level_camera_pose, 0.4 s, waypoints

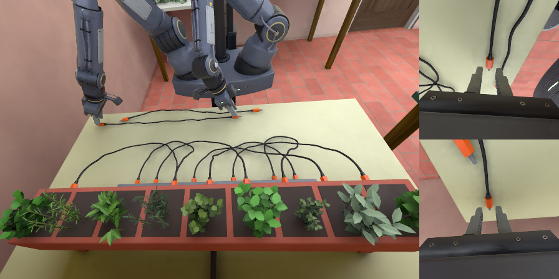R -538 540 575, -42 91 1, -1 0 -100, 24. L 45 541 564, 42 91 -1, 3 0 100, 24. Base. Camera 583, -8 78 61, 100 10 0
R365635394458591501499500400024 L511635391542591499503500600024 B500500500

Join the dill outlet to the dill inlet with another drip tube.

R366642393458591501499500400024 L511641391543590499502500600024
